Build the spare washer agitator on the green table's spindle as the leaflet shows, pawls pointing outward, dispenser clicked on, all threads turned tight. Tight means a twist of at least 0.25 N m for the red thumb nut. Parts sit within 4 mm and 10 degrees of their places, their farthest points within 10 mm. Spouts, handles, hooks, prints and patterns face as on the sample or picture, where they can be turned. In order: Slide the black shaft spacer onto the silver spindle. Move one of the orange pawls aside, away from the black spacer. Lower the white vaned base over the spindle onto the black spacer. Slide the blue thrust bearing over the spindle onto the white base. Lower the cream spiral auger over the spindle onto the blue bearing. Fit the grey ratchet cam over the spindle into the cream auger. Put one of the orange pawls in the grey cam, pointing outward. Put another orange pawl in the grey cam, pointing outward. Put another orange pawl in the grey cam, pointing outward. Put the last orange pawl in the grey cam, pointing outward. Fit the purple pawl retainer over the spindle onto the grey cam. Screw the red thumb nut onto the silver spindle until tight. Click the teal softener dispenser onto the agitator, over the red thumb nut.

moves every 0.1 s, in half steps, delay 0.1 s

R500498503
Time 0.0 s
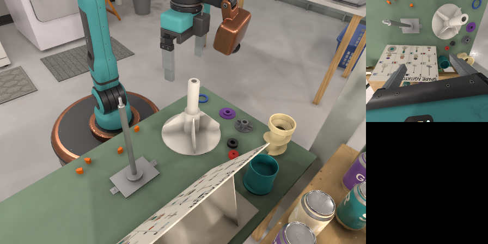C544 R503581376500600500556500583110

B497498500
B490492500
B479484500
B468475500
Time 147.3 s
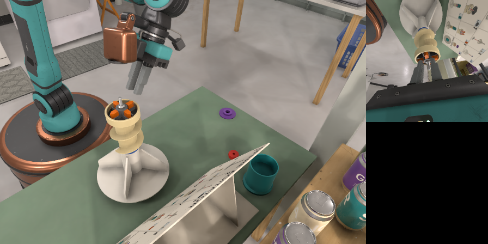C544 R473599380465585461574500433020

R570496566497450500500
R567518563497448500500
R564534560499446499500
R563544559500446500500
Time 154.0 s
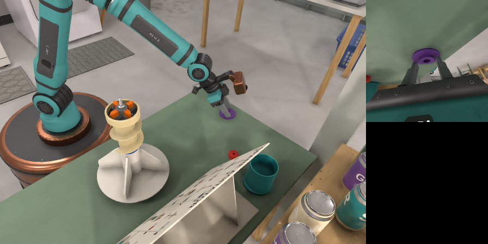C544 R553679449556582488521500598043

R497498500500500500497
hold
R497498500500500500497
hold
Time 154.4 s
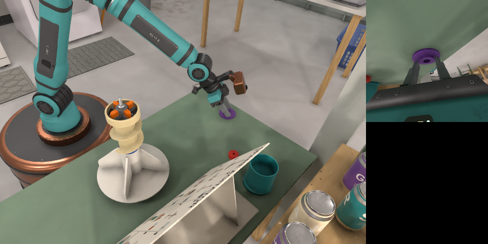C544 R553679449556582488521500598037

R497496500500500500497
hold
R497496500500500500497
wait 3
R499476499
R496454496
R483420486501502499500
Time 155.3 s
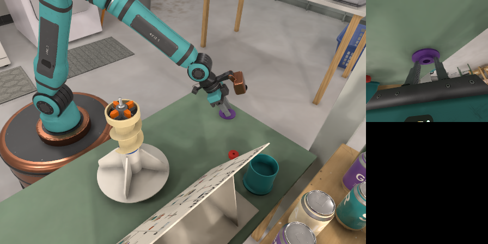C544 R552679449556582488521500598035

R466394472501504499500
R447380454501508499500
R430380440500510500500
R420384430500514500500
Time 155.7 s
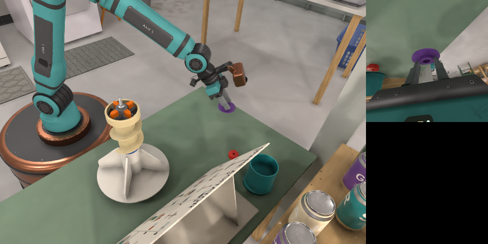C544 R549666445556582487522500597035

R414386425500514500500
R410388423500516500500
R410388421500516500500
R410388421499516501500
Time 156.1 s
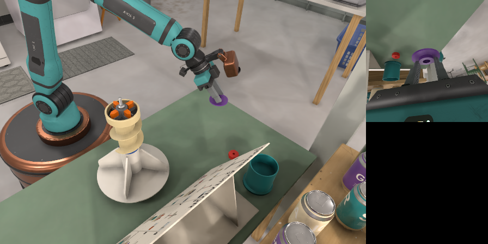C544 R537649434555582484529499596035

R410388421499516501500
R408388422497516500500
R408390422499516499500
R410390423500518500500
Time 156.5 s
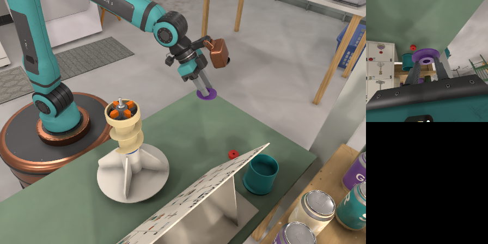C544 R524632422553582479537500593035

R410390423500518500500
R410390421499518501500
R408390422499518501500
R406394419499520501500
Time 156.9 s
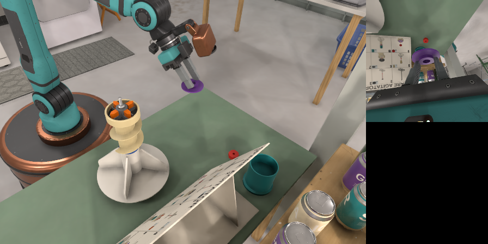C544 R510616410551582474545499589035

R403398416500520500500
R398408412500522500500
R396416409500524500500
R390430404499524501500
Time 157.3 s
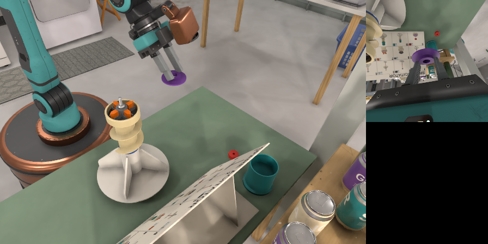C544 R496600397548582470554499584035

R387446401499526501500
R388468403497526500500
R394488411499524499500
R411504425499520499500
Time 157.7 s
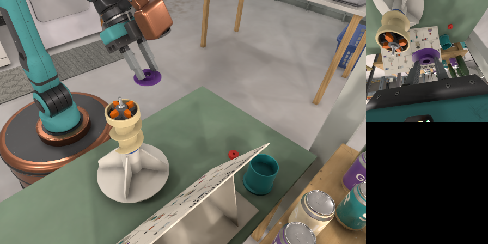C544 R480591382544582464564499576035

R431514442499516501500
R453516460499512501500
R470514476
R481508488
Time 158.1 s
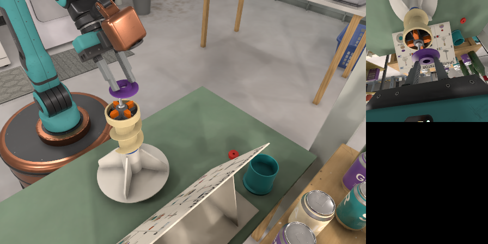C544 R468592372541582459571499570035

hold
hold
hold
hold
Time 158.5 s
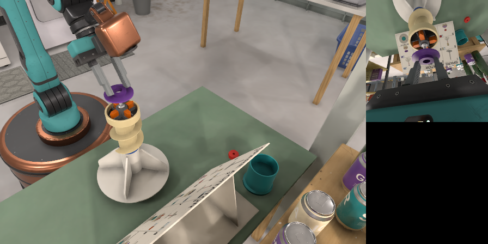C544 R466594370540582458573500569035

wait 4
R500498503
hold
hold
R499500504
R499504504
R499508504
R499512504
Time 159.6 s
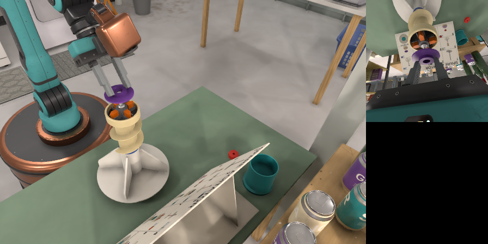C544 R466594370540582458573500569035

R500514503501500501500
R500514503
R500514503
R499514501
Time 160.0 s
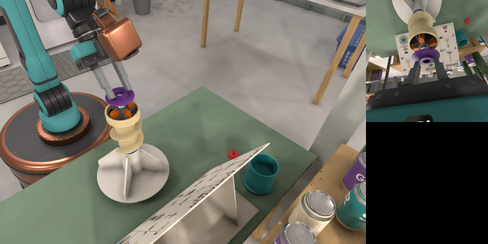C544 R466597370539582459573500569035

R497514503
R497514503
R499512501
R499512501
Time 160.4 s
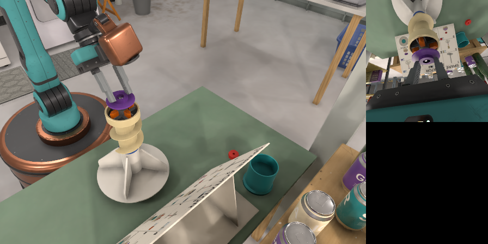C544 R466599371539582459573500569035

R499512501
R499514501
R499514501
R499514501
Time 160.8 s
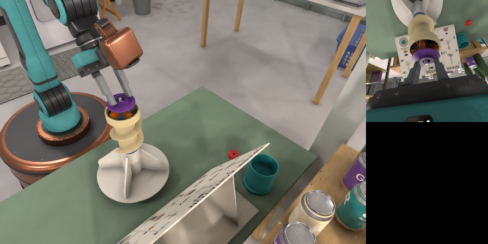C544 R466601370539582459573500569035

R499512501
R499512501
hold
R500506503
